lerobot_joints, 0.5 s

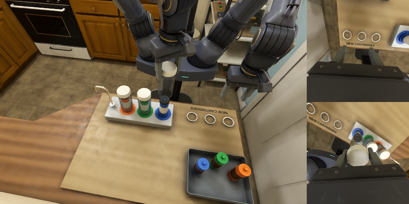R joints -10 32 37 81 -33 89 -165, 434 -28 304, 0 0 -100, 59 -81 0, 57. L joints -18 15 -12 104 -19 65 15, 420 221 216, 0 0 -100, 2 -100 0, 64. Torso joints 524. Base. Camera 814 -12 660, -58 -9 -81, -17 98 1
{"right_j1.pos": -10.2, "right_j2.pos": 31.8, "right_j3.pos": 37.4, "right_j4.pos": 81.5, "right_j5.pos": -32.8, "right_j6.pos": 88.7, "right_j7.pos": -165.2, "right_grip.pos": 51, "left_j1.pos": -17.6, "left_j2.pos": 14.7, "left_j3.pos": -12.2, "left_j4.pos": 103.5, "left_j5.pos": -18.7, "left_j6.pos": 65.1, "left_j7.pos": 15.1, "left_grip.pos": 58, "t1.pos": 523.6, "forward.pos": 0.0, "left.pos": 0.0, "turn_left.pos": 0.0}

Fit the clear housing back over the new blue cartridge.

{"right_j1.pos": -8.6, "right_j2.pos": 33.1, "right_j3.pos": 36.6, "right_j4.pos": 86.9, "right_j5.pos": -34.1, "right_j6.pos": 82.5, "right_j7.pos": -163.9, "right_grip.pos": 42, "left_j1.pos": -17.5, "left_j2.pos": 14.7, "left_j3.pos": -12.2, "left_j4.pos": 103.6, "left_j5.pos": -18.7, "left_j6.pos": 65.0, "left_j7.pos": 15.1, "left_grip.pos": 58, "t1.pos": 523.6, "forward.pos": 0.0, "left.pos": 0.0, "turn_left.pos": 0.0}
